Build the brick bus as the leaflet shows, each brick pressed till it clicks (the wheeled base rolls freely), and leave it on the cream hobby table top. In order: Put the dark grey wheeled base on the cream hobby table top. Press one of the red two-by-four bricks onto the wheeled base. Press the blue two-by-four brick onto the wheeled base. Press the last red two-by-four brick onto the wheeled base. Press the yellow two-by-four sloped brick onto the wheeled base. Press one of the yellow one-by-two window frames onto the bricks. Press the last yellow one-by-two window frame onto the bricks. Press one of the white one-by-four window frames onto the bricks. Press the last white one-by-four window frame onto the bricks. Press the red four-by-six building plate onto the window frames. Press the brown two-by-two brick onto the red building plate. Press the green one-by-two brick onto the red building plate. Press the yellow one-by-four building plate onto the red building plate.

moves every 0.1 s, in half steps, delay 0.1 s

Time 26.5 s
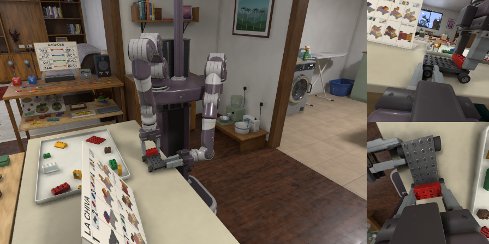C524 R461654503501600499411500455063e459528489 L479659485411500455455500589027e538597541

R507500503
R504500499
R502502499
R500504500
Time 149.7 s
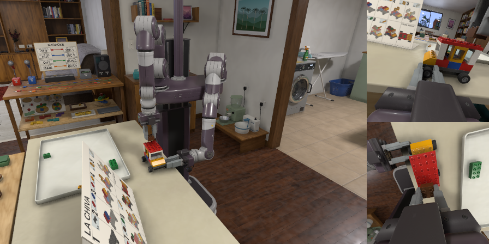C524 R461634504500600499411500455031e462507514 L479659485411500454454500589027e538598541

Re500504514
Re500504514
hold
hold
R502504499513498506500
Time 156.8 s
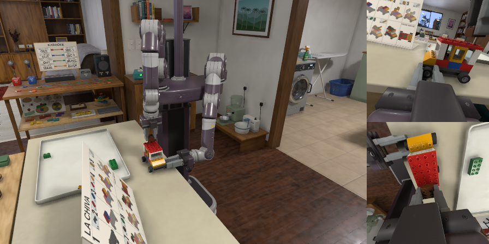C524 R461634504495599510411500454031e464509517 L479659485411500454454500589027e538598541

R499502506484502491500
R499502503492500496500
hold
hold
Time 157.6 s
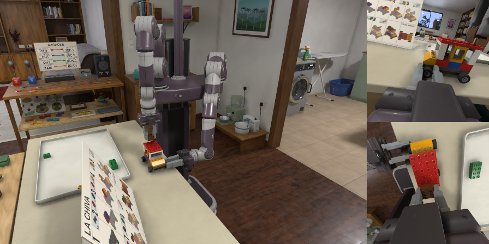C524 R461634504500600500411500454031e462508513 L479659485411500454454500589027e538597541

R501514494
R501516494
R503512493
R502508496
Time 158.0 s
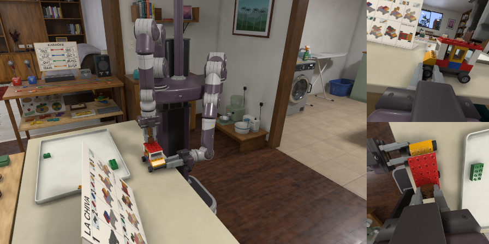C524 R461637503500600500411500454031e461510512 L479659485411500454454500589027e538597541

R503504498
R500500500
R498500501
R498500504
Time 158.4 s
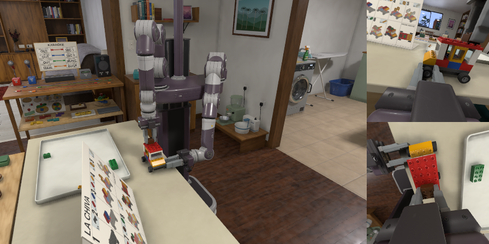C524 R461638502500600500411500454031e461511511 L479659485411500454454500589027e538598541

R499500506
R500500507
R503500508
R503500505500500500500
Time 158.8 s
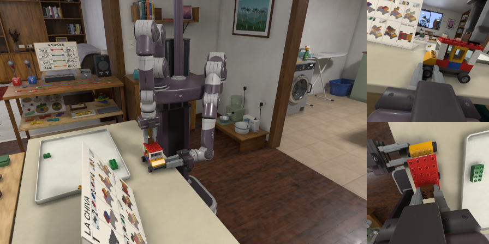C524 R461638503500600499411500454031e462511512 L479659485411499454454500589027e538598541

R507500503
R504500499
R502502499
R501504502
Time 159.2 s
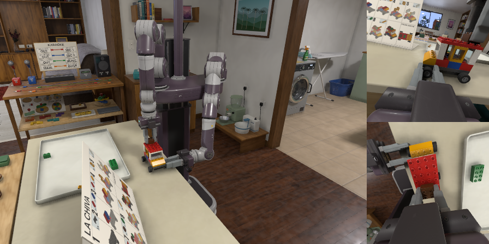C524 R461638503500600500411500454031e462512512 L479659485411500454454500589027e538598541

R499506503
R499510503
R501512504
hold
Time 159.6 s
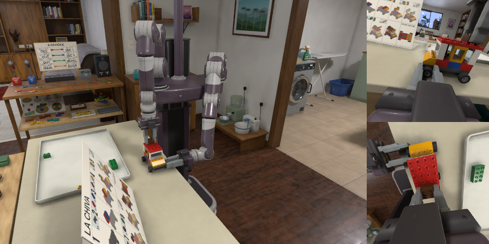C524 R461639503500600499411500454031e461512511 L479659485411500454454500589027e538598541

hold
R501508502
hold
hold
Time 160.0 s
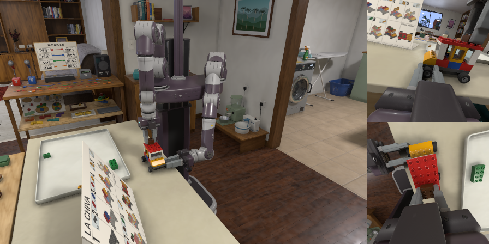C524 R461639503500600500411500454031e462512511 L479659485411500454454500589027e538598541

R501504502
R501500502500500500510
hold
hold
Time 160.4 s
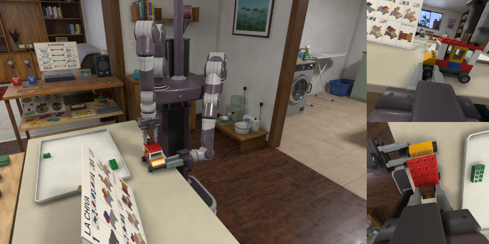C524 R461639503500600500411500454041e462512511 L479659485411500454454500589027e538597541

hold
R502494503
R499478503
R494462502500502500500
R469454504500508500500
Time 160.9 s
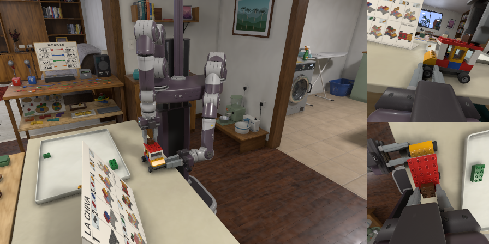C524 R461636503500600500411500454041e461508512 L479659485411500454454500589027e538597541

R437456506500518500530
R402472508500530500500
R379490509500542500500
R369502509500552500500
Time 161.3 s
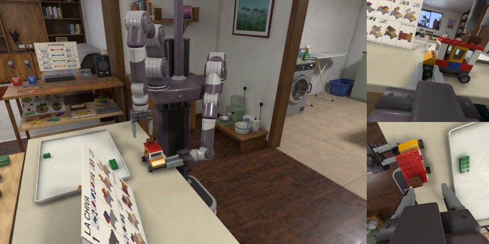C524 R446629504500600499405500469071e445503511 L479659485411500454454500589027e538597541

R373504508500554500500
R407500505500542500500
R442496500500526500500
R464496497498516501500
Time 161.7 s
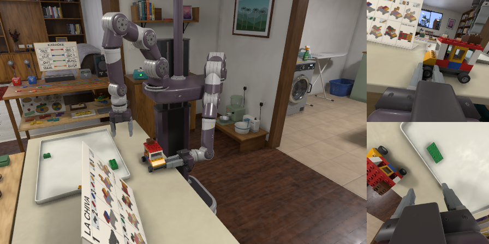C524 R424631506501600500400501500071e429504512 L479659485411500454454500589027e538597541

R471498500498516501500
R471500503498516501500
R471500503500514500500
R472502505500514500500
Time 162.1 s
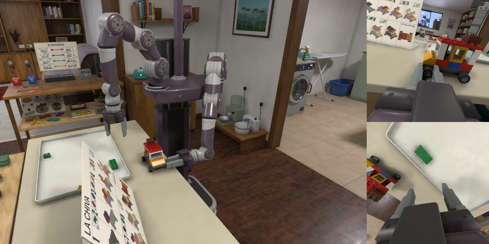C524 R418631505500600500401500512071e425505514 L479659485411500454454500589027e538597541

R472504505500514500500
R472504505500516500500
R444506506500530500500
R405510509498552501500
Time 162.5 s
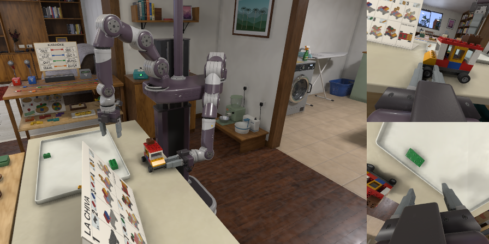C524 R413632506500600500402500521071e423506515 L479659485411500454454500589027e538597541

R377514510498566501500
R371516512500568500500
R368516512501566502500
R368514512501564502500
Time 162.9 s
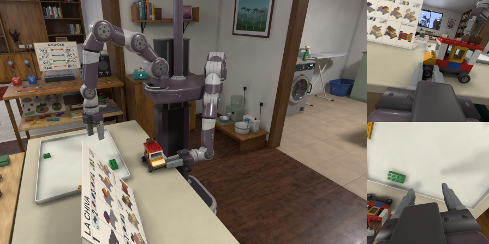C524 R386635508501600499423501563071e408515522 L479659485411500454454500589027e538597541

R370514510501560502500
R371514512501554502500
R382516511499544503500
R399518508499534503500
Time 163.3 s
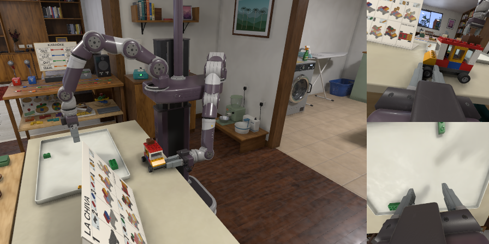C524 R360638509502600500454501589071e397528527 L479659485411500454454500589027e538597541

R418520500498520508500
R433520490497510514500
R438518484495504518500
R435518479493500519500
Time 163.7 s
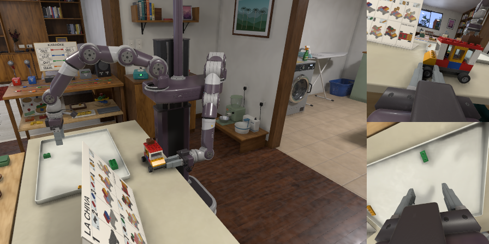C524 R343643509497600498466500594071e393540527 L479659485411500454454500589027e538597541

R435520479493500519500
R438520479495500518500
R447516482496500515500
R459512486496498512500
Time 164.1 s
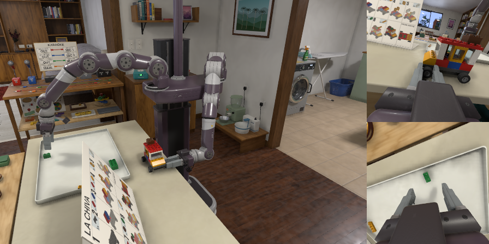C524 R330647504485599495467500594071e391551527 L479659485411500454454500589027e538597541

R473506489497498509500
R484504494497500507500
R493500497
hold
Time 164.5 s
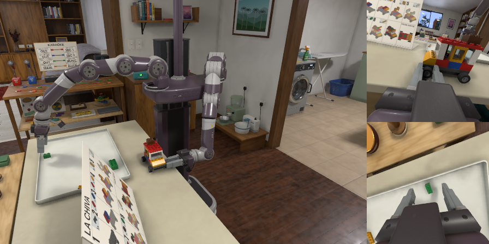C524 R324649503481598493467500594071e391555527 L479659485411500454454500589027e538597541

R502498499
hold
hold
R503504501498500501460
R503512501498500501460
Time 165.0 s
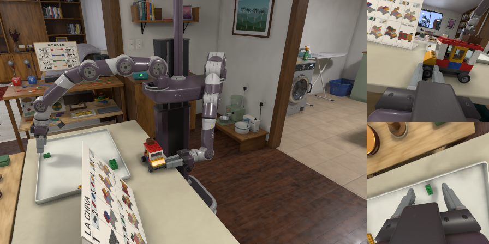C524 R324649502480598493467500594071e391556527 L479659485411500454454500589027e538597541

R503518501500500500460
R503520501500498500476
R503514501
R501510502501500502500
